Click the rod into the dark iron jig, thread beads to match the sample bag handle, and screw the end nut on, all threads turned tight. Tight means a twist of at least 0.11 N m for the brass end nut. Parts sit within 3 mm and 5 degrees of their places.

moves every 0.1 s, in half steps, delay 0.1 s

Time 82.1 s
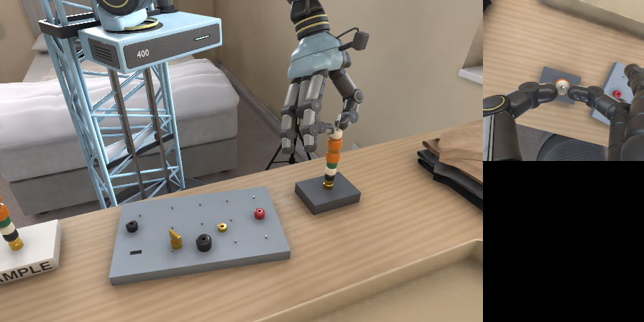C534 R543577389524586455416495445012t500480658i530595676m500516660r470595676e493423476

R500500500t500498500
Rm500502500
Rt500496500i500502499m500504500r500502499
Rt500498500i500515492m500505500r500515492
R495498507i500520489m500503500r500522487
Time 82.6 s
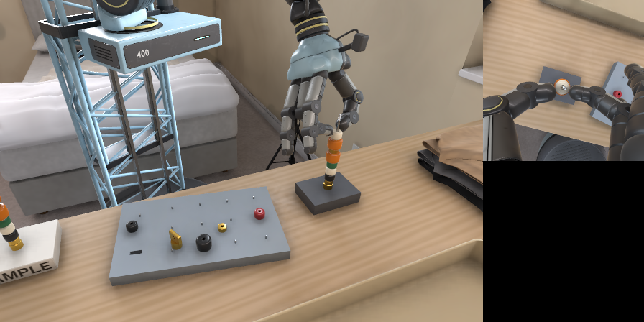C534 R543577388524586455416495445019t500477658i530599674m500520660r470599674e493423476

R480496526500502500500i500520488r500522486
R459498535500506500500i500515489r500514490
R432508517500512500500i500510492r500508493
R414518488500516500500r500505496
R406524472500516500500i500505496r500503497
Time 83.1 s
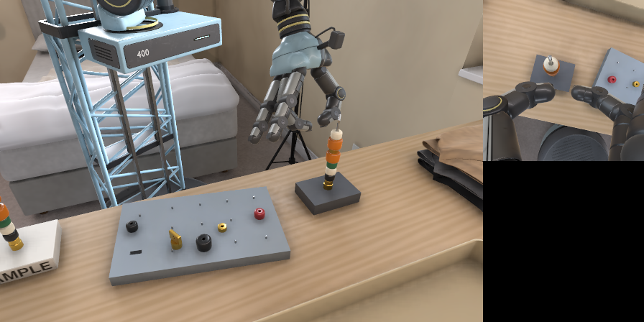C534 R530579392521586453412495452021t500476658i530622659m500521660r470621661e492421480

R405524467499516502500i500502498r500505496
R405526467499516502500e512514472
R405526467500518500500i500501499r500503497e511514468
R405524467500518500500
R405524467500516500500
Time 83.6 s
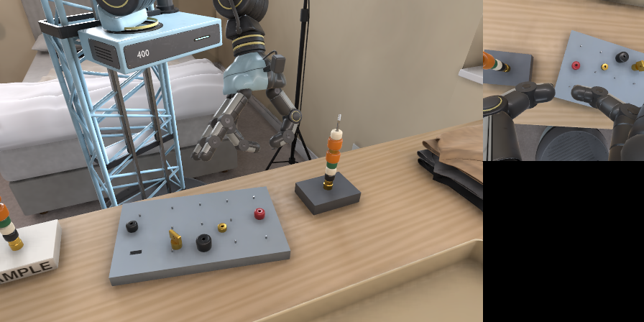C534 R504585383514586451406495466021t500476658i530624657m500521660r470624657e493424471

R405526467499516502500
R405524467499516502500
R407524468500516500500e502520444
R405524467500516500500
R405526467500518500500
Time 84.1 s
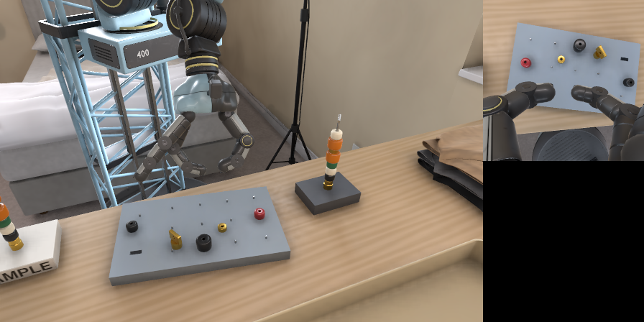C534 R479592374507586449402495479021t500476658i530625657m500521660r470625657e493429456

R405524467500518500500
R405524467500516500500
R407524468499516502500e490528435
R411524469499516502500e491530438
R425526473500514500500e490532442
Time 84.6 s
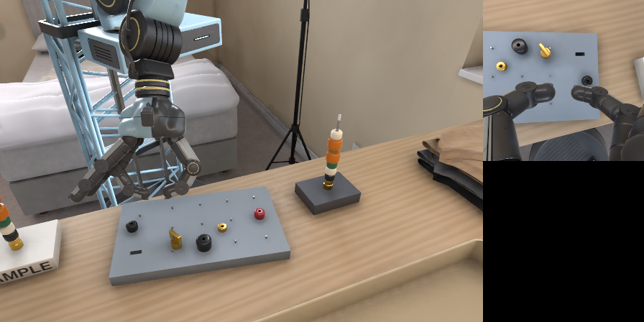C534 R455599365499586449400495494021t500476658i530625657m500521660r470625657e489435438

R445532481500510500500
R472530490
R491516496
R498504499
hold
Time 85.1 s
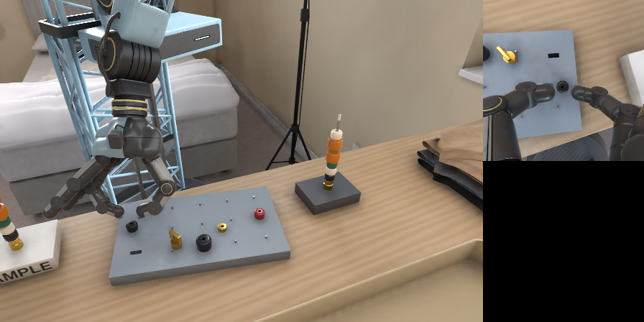C534 R447604362497586449400495498021t500476658i530625657m500521660r470625657e489441430

hold
R500510500
R498520499
R499524497
R500518500t500502500m500498500
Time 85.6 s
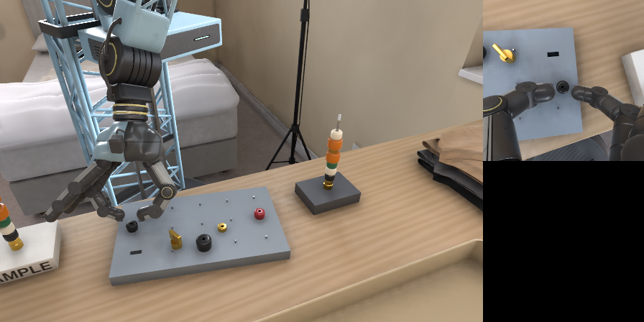C534 R447608362496586449400495498021t500476658i530625657m500521660r470625657e490445427

R500510500t500505500m500494500
R500506500t500505500
Rt500504500m500494500
Rt500499500m500499499
Rt500501499i500498501m500496498r500498501
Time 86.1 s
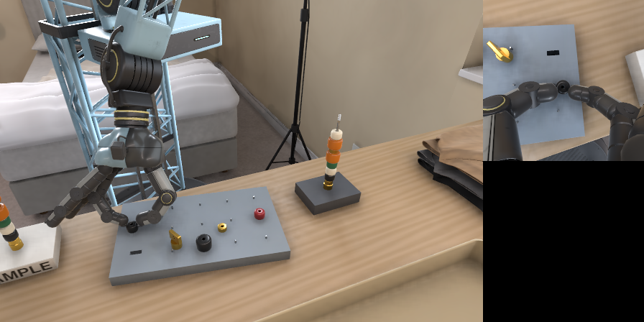C534 R447609362496586449400495498013t500480659i530625657m500516661r470625657e491446426

Rt500503497i500494505m500493496r500493506
R500496500t500504497i500493506m500492496r500493506
R499480502i500492506r500492506
R503460503500496500500t500505498i500492506m500492496r500492506
R522440509500490500500i500492506r500492506e472440551
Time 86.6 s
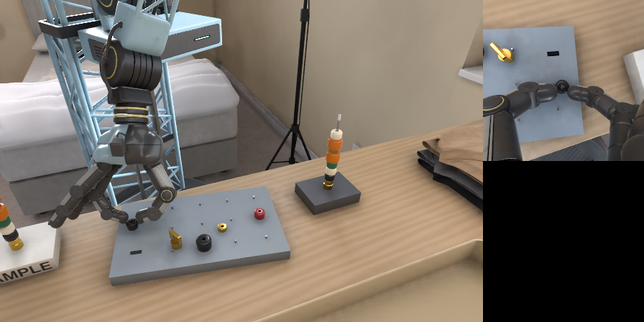C534 R447605362497586449400495497012t500479658i530615665m500515660r470615665e489442429

R546434515500484500500i500492505r500492505e473432569
R570442525500482500500i500492505r500492505e484440576
R585454531500480500500t500505497i500492505r500492505e494450578
R595458533500480500500i500492505r500492505e500458578
R596460534500480500500i500492504r500492504e497460575
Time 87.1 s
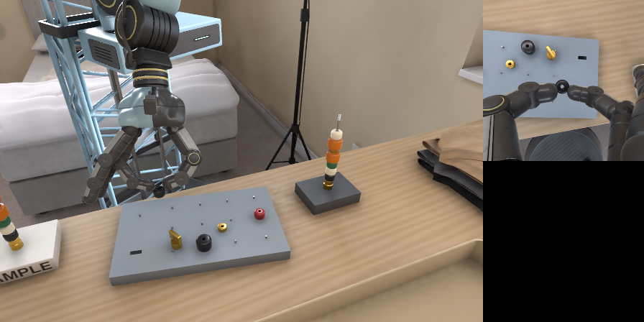C534 R466591369505586449402495481012t500480658i530603673m500515660r470603673e485427449

R596460536500480500500e490464570
R594462535502480501500i500495502r500495502e486466566
R595460533502480501500e481468561
R595460533501480498500e478472558
R596460534501480498500e476474553
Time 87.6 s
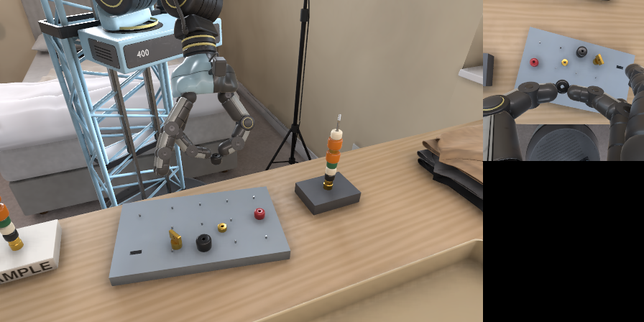C534 R491580378514586451407494464012t500480658i530596676m500515660r470596676e482419466

R594460535500480500500e474476546
R595460533500480500500
R595460533501482498500
R596462534501480498500
R596462534500480500500
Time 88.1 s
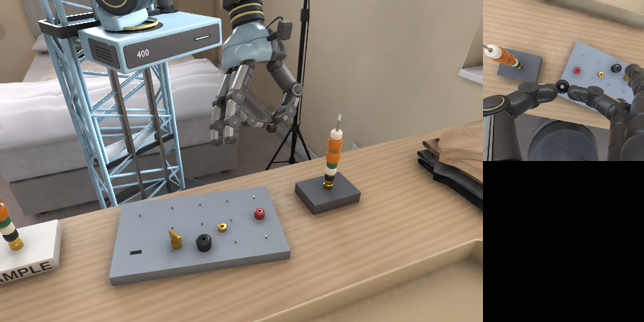C534 R516569388523586454415494448012t500480658i530596676m500515660r470596676e476413477

R596466529500480500500
R593472521501484498500
R577484508501490498500
R558496500
R533502499
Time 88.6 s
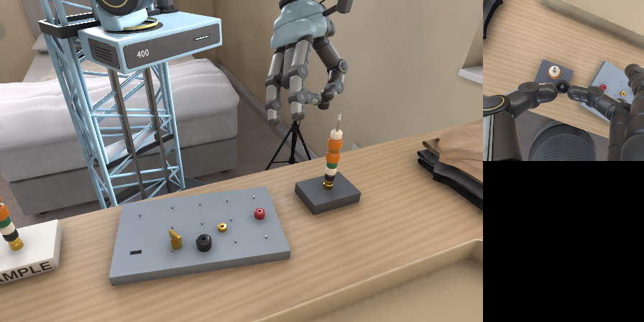C534 R538564392527586457421494439012t500480658i530596676m500515660r470595676e476413478

hold
hold
hold
R509500489
R516500476
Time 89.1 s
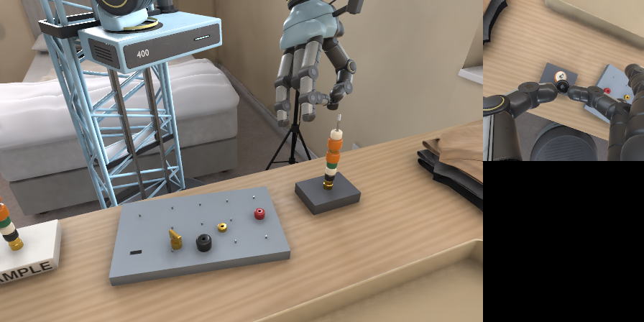C534 R540564392528586457421495439012t500480658i530596676m500515660r470595676e477414477

R514504478
R507508488
R503510497
R500512500
R498520499
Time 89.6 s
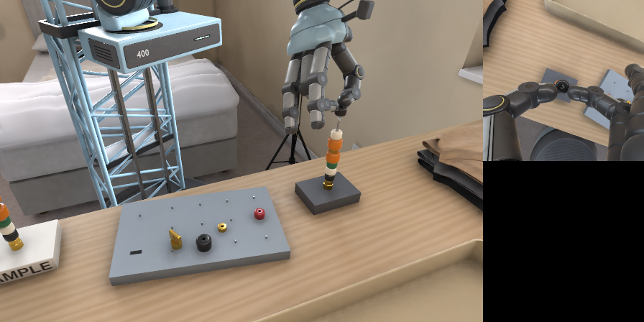C534 R542566388528586457421495439012t500480658i530596676m500515660r470595676e479415474

R500528500
R500534500
R500530500t500504498m500494498
R500518500t500501499m500498499
R500508500t500499500m500501500
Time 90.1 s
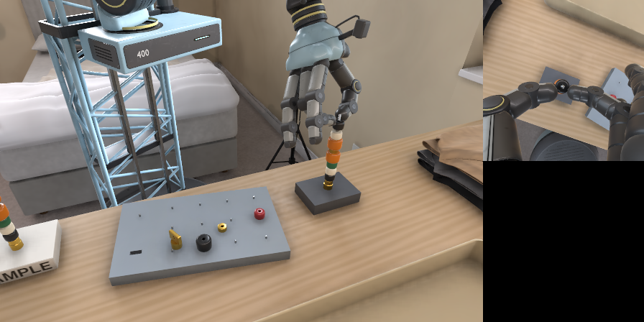C534 R542573388528586457421495439012t500480658i530596676m500515661r470595676e486419473

hold
Rt500498500m500502500
R498500499t500496500i500512494m500505500r500512494
Rt500498500i500517491r500517491
Ri500516490r500517490
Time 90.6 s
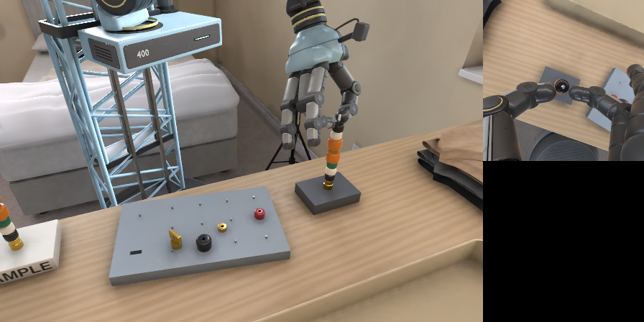C534 R542573388528586457421495439019t500477658i530606671m500519660r470605671e486419473

Ri500516489r500516489
R494498510500498500500t500502500i500513490m500499500r500513490
R478496526500494500500
R462496530500486500500i500504497r500504496
R452500517500478500500i500504496r500503497e455482479
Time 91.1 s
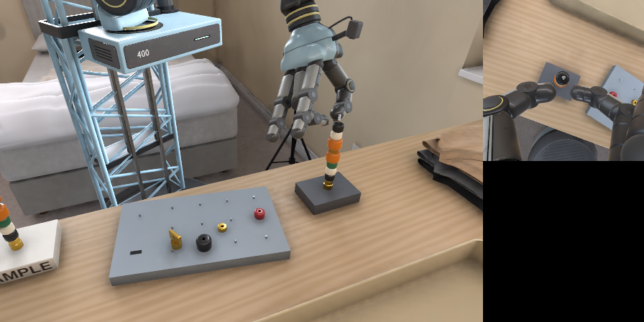C534 R538573393530586458424494435018t500478658i530621660m500519660r470622660e482417474

R446506499501472498500i500503497r500504496e452486460
R443512491503468499500e454490450
R440512484503468499500e461496449
R438516476503468499500e472502447
R435520473502466501500e479508441
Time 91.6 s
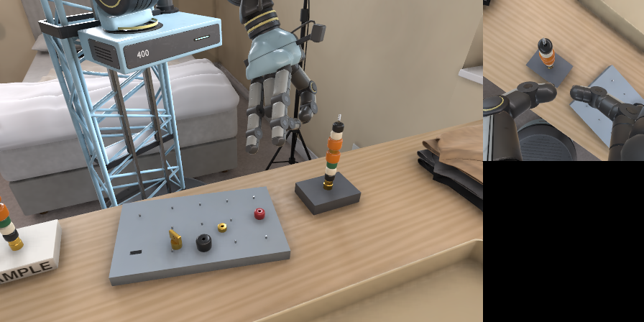C534 R523575390541585468445495416017t500478658i530624657m500519660r470621660e473415463

R440526468502464501500e486516436
R444530464501464498500
R447536461501464498500
R450536458501464498500
R453538457503464499500
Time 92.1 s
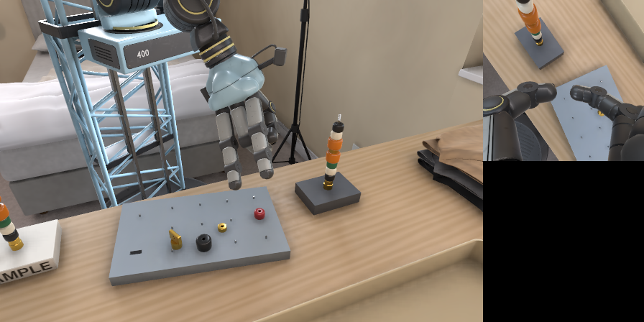C534 R509583380549585483476494403017t500479658i530624657m500519660r470621660e471422445

R454540455502464501500
R455542453500464500500
R455540453501464498500
R454540455501464498500
R454540455500464500500
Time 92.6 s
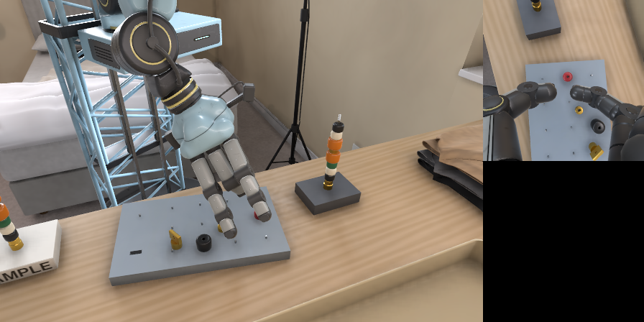C534 R497594368552585501509495401017t500479658i530624657m500519660r470621660e472435424

R457540458500466500500
R460540460501468498500
R471540471501478498500
R484536482500488500500
R494524493
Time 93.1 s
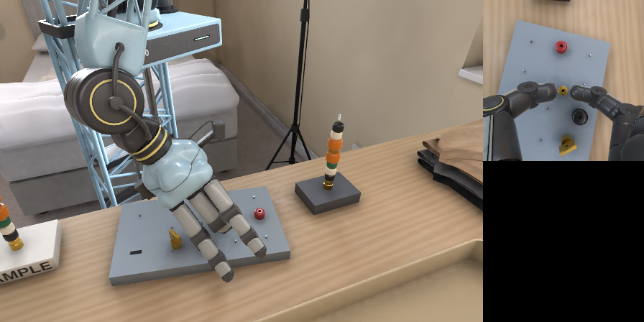C534 R488604360551585513533495406017t500478658i530624657m500519660r470621660e471448410

hold
hold
hold
R500508500
R499518497
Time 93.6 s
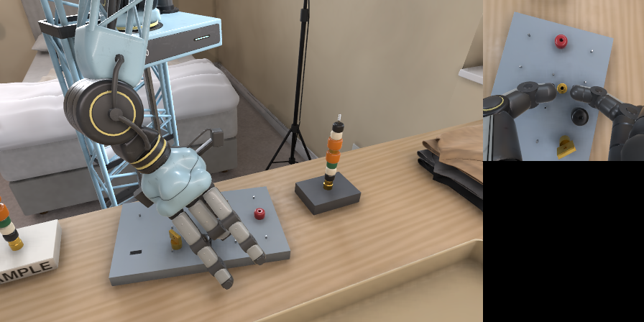C534 R488606360551585513533495406017t500478658i530624657m500519660r470621660e472450409

R499522497
R500518500t500502500m500498500r500503497
R500512500t500505500m500495500
Rm500495500
R498502499t500504500m500495500
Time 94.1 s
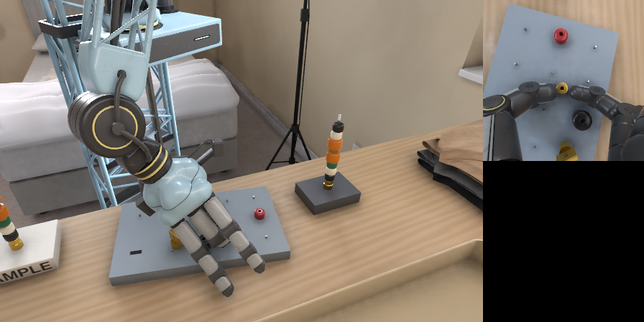C534 R488610359551585513533495406010t500482658i530624657m500516660r470620661e472453406

Rt500499500m500499500
Rt500500499i500499501m500497498r500503497
Rt500502498i500493506m500494496r500500499
R500498500m500495497r500498502
R500480500500502500500t500504498i500492506m500494497r500497502
